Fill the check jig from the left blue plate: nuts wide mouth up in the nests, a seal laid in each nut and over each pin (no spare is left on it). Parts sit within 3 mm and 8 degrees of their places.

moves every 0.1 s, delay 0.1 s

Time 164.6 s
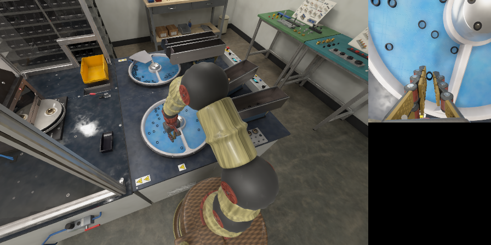C554 R481710368499600500583501555013e509556313

R552497482500498499500
R552498482499498499500
R553498483499498499500
R553498486500498499500
R554499488500498499500
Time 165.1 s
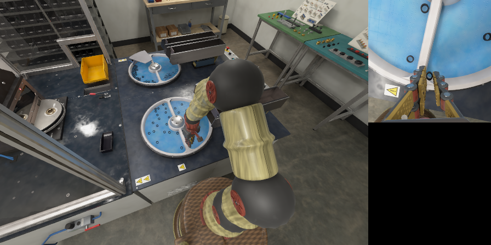C554 R509709359499600500581501558013e523551307

R554500491500498499500
R555500495500498499500
R555500499
R555501502500498498500
R554501506500498498500
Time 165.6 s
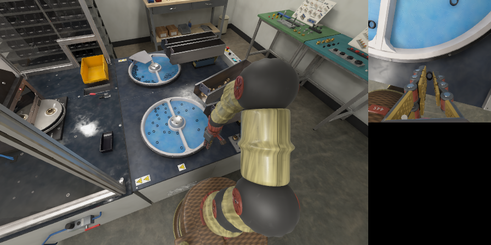C554 R538710356498600500580501561013e536549305

R554501509500498498500
R554502512500498498500
R553502514500498499500
R552502516500498499500
R552502516500498498500
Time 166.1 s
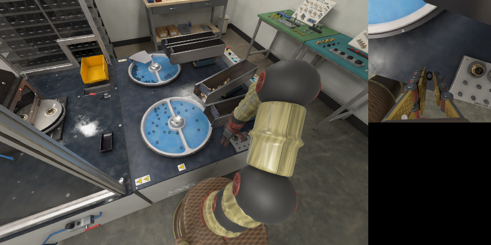C554 R567712361498600500577501564013e550552309

R552503516500498498500
R552502516
R552502516500498499500
R552502516
R553502516500498498500
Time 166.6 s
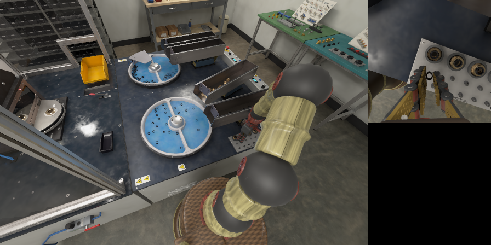C554 R595714369498600500575502567013e565559315

R552502516501498498500
R551502516501498499500
R549502515500498499500
R539506511
R521512506
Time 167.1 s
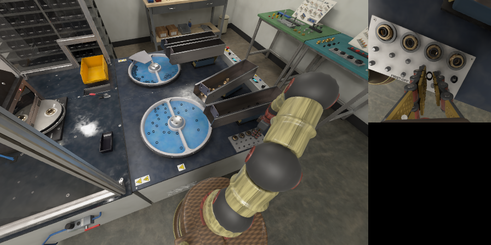C554 R622716378499600499572501569013e579568320

R505512502
R499505500
hold
R500498499501500499500
R500499499
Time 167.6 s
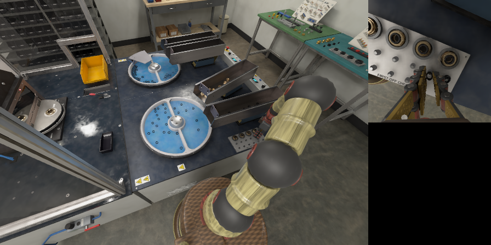C554 R625720379500600500572500569013e583573323

hold
hold
R498499500
R498499501
hold
hold
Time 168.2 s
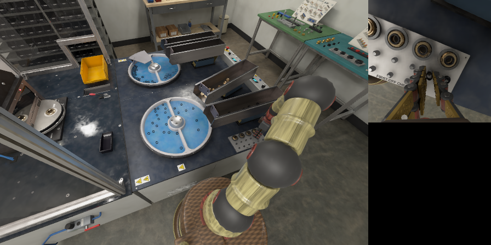C554 R625721379500600500572500569013e583573323

hold
hold
hold
R498498499
R497498499
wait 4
R500498499
hold
hold
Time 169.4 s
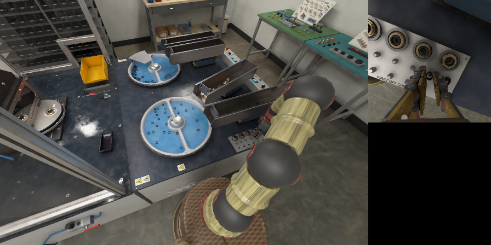C554 R624721379500600500572500569013e583573323

hold
R500501498
R500504498
R500505499
R500506499500500500509
R500506499
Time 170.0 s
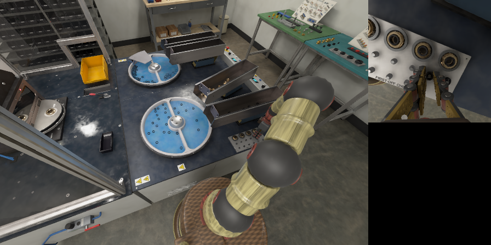C554 R625722380500600500572500569014e584574324

hold
hold
hold
hold
hold
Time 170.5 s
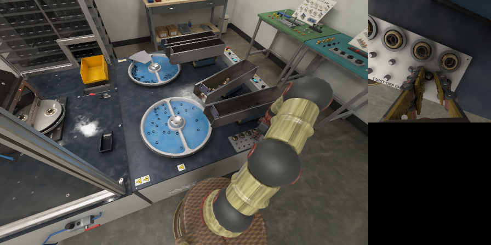C554 R625724379500600500572500569022e584575324

hold
R499496499
R499492499
R500486499
R501483499500501500491
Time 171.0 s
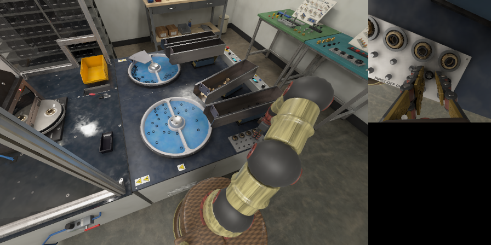C554 R625722379500600500572500569022e583574324

R505486499500506500500
R509492500500511500500
R512496502500514500500
R513498502500516500500
R513498501500516500500
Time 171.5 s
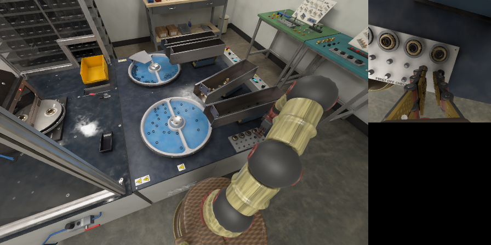C554 R629718380500600500583500556013e584572323

R511499500500515500500
R508502501500511500500
R505505500500506500500
R502505499
hold
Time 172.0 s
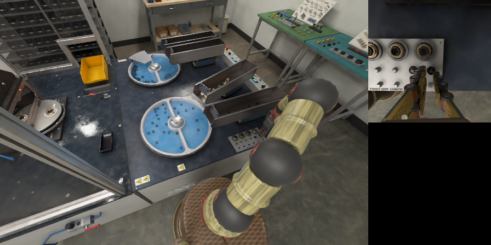C554 R634720381499600499593501538013e587575324

R500497499501500499500
hold
hold
R499499499
hold
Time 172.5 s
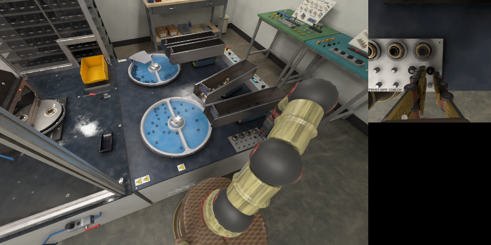C554 R634720381500600500593500538013e588575324

hold
R500498499
hold
hold
R500498499
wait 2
R500501499
R500503499
R499505498
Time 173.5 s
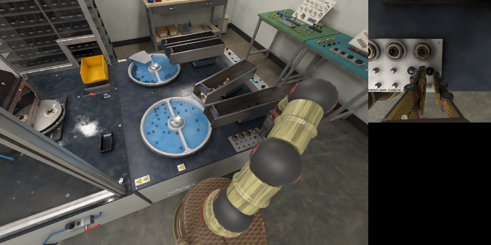C554 R634721381500600500593500538013e588576324

R500504499
R500504499
R501501499500500500510
R501496499
R501491499
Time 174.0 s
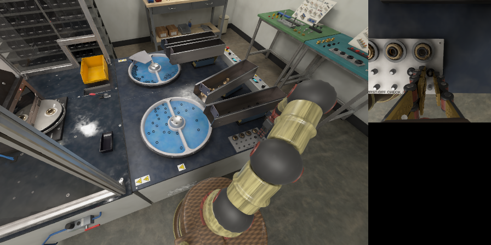C554 R635722381499600500593501538014e589577325

R501491499
hold
hold
R499497499
hold
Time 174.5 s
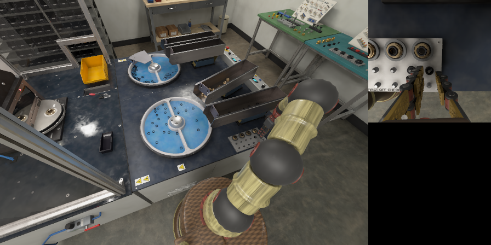C554 R634720381499600500593500538024e588576324

hold
hold
hold
R500498499500496500490
R500498500500491500500
R500498500500486500500
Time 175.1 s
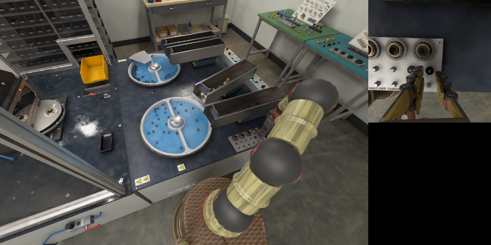C554 R635720381500600500591500542024e588576324

R500498500500484500500
R500498500500483500500
R500498499500483500500
R500498499501483500500
R500498499501483500500
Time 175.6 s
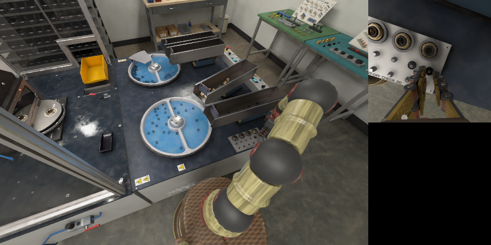C554 R635720381500600500574501567014e588576324

R500498500500483500500
R500498500500483500500
R500498500500483500500
R499498499500484500500
R499498499500487500500
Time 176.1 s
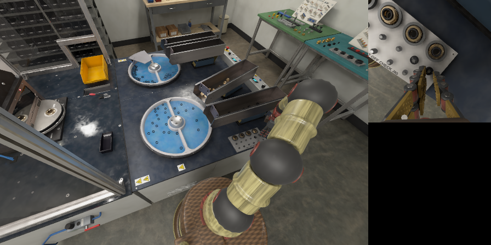C554 R635720382500600500548500588014e588576324

R500498499500490500500
hold
hold
R499499498501500500500
hold
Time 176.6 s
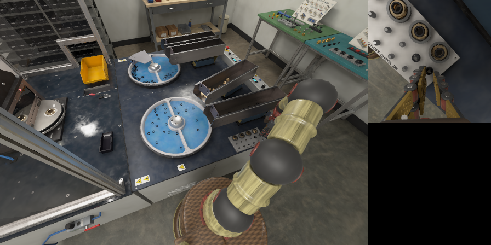C554 R635720382500600500538500593014e588576324

R499498499
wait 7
R500498499
hold
hold
hold
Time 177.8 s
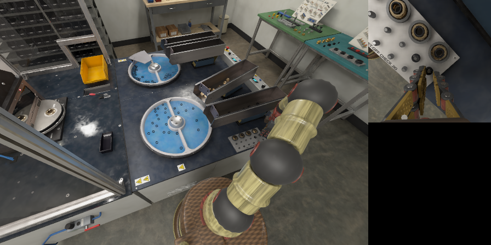C554 R635720382500600500538500593014e588576324

R499500498
R499503499
R499505499
R500505499
hold
hold
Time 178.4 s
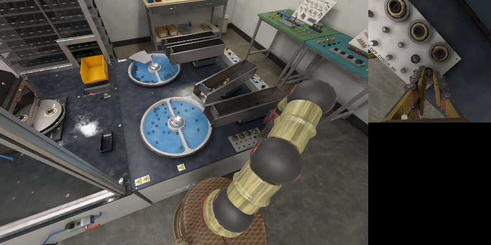C554 R635723382499600500538500593014e589578325

hold
R499493499500500500510
R499488499
R500489499
hold
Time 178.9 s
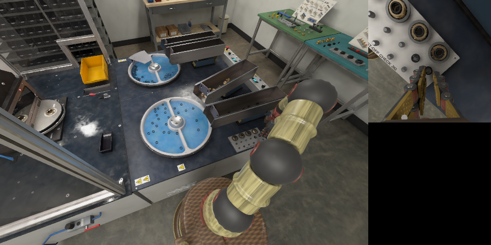C554 R635720382499600500538500593014e588577324

hold
hold
hold
hold
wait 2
R498484498
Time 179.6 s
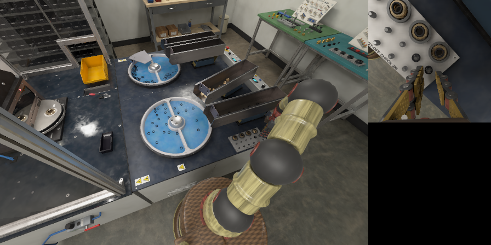C554 R635720382499600500538500593024e588576324

R494471497500500499503
R479471493500501499500
R461481487500503500500
R452490485500504500500
R450495484500504501500
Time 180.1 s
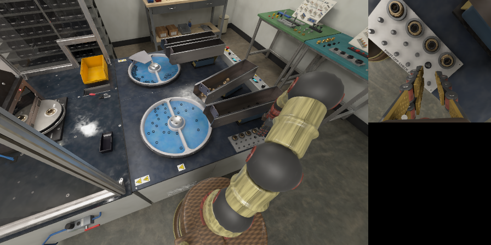C554 R624709379501600501540499592024e580567319

R449499484499504501500
R450499484500505501500
R449499483500505501500
R449498483500504501500
R449498483500504501500
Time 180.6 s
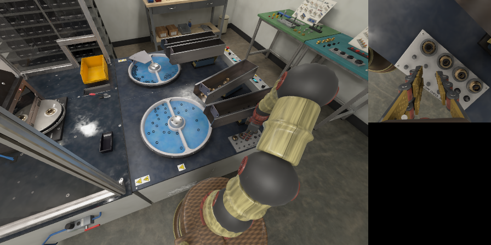C554 R596709371500600500548500588027e566558314

R449498483500504501500
R449499483499504501500
R449499484499504501500
R449499484500505501500
R450498484500505501500
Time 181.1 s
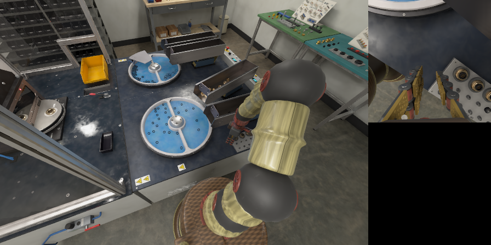C554 R569709362501600500555500584027e553552309

R449498486500504501500
R448498488500504501500
R448499491500505501500
R448499495500505501500
R447499500500505502500
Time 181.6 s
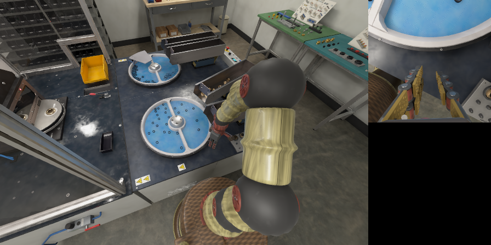C554 R541709357501600500562499578027e539549305

R447499504500504502500
R448499509500504501500
R449500513500504501500
R450500518500504502500
R451500521500504502500
